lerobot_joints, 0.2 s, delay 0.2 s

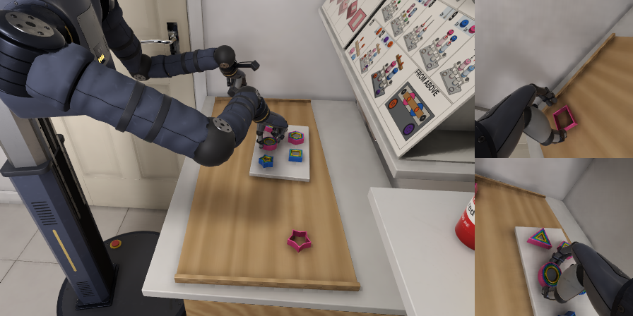R joints 58 7 -89 76 28 -54 57, 553 101 45, 1 2 -100, 89 45 2, 48, tips 15 12 125, 24 75 126, 6 75 126, -10 43 56, -22 41 51. L joints 10 31 -14 104 -3 -98 77, 487 389 64, 0 0 -100, -43 -90 0, 58, tips 15 -10 124, 24 -83 126, 6 -83 126, -10 -40 66, -21 -39 59. Torso joints 756. Base. Camera 336 -756 660, 10 78 -62, 99 -13 0
{"right_j1.pos": 57.9, "right_j2.pos": 7.1, "right_j3.pos": -88.7, "right_j4.pos": 75.7, "right_j5.pos": 28.4, "right_j6.pos": -54.3, "right_j7.pos": 57.0, "right_grip.pos": 50, "right_thumb_x.pos": 14.8, "right_thumb_y.pos": 12.3, "right_thumb_z.pos": 124.5, "right_index_x.pos": 23.6, "right_index_y.pos": 74.8, "right_index_z.pos": 125.8, "right_middle_x.pos": 6.3, "right_middle_y.pos": 75.3, "right_middle_z.pos": 125.7, "right_ring_x.pos": -9.9, "right_ring_y.pos": 42.7, "right_ring_z.pos": 55.9, "right_little_x.pos": -21.8, "right_little_y.pos": 41.4, "right_little_z.pos": 50.8, "left_j1.pos": 9.8, "left_j2.pos": 31.4, "left_j3.pos": -13.9, "left_j4.pos": 103.8, "left_j5.pos": -3.3, "left_j6.pos": -97.7, "left_j7.pos": 77.0, "left_grip.pos": 61, "left_thumb_x.pos": 15.3, "left_thumb_y.pos": -10.2, "left_thumb_z.pos": 124.5, "left_index_x.pos": 24.0, "left_index_y.pos": -83.1, "left_index_z.pos": 125.6, "left_middle_x.pos": 6.5, "left_middle_y.pos": -83.5, "left_middle_z.pos": 125.6, "left_ring_x.pos": -9.8, "left_ring_y.pos": -40.1, "left_ring_z.pos": 66.0, "left_little_x.pos": -21.3, "left_little_y.pos": -38.8, "left_little_z.pos": 59.3, "t1.pos": 756.3, "forward.pos": 0.0, "left.pos": 0.0, "turn_left.pos": 0.0}

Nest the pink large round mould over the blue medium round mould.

{"right_j1.pos": 57.8, "right_j2.pos": 7.0, "right_j3.pos": -88.7, "right_j4.pos": 75.6, "right_j5.pos": 28.2, "right_j6.pos": -54.3, "right_j7.pos": 57.1, "right_grip.pos": 34, "right_thumb_x.pos": 15.3, "right_thumb_y.pos": 25.4, "right_thumb_z.pos": 123.5, "right_index_x.pos": 22.9, "right_index_y.pos": 68.9, "right_index_z.pos": 125.1, "right_middle_x.pos": 6.3, "right_middle_y.pos": 68.3, "right_middle_z.pos": 124.1, "right_ring_x.pos": -10.0, "right_ring_y.pos": 42.9, "right_ring_z.pos": 55.8, "right_little_x.pos": -21.1, "right_little_y.pos": 40.6, "right_little_z.pos": 51.4, "left_j1.pos": 9.7, "left_j2.pos": 31.2, "left_j3.pos": -14.0, "left_j4.pos": 103.4, "left_j5.pos": -3.4, "left_j6.pos": -97.1, "left_j7.pos": 77.2, "left_grip.pos": 61, "left_thumb_x.pos": 14.5, "left_thumb_y.pos": -9.6, "left_thumb_z.pos": 124.5, "left_index_x.pos": 24.0, "left_index_y.pos": -82.7, "left_index_z.pos": 125.7, "left_middle_x.pos": 6.4, "left_middle_y.pos": -83.6, "left_middle_z.pos": 125.6, "left_ring_x.pos": -9.9, "left_ring_y.pos": -40.9, "left_ring_z.pos": 65.4, "left_little_x.pos": -20.7, "left_little_y.pos": -38.9, "left_little_z.pos": 59.4, "t1.pos": 756.3, "forward.pos": 0.0, "left.pos": 0.0, "turn_left.pos": 0.0}
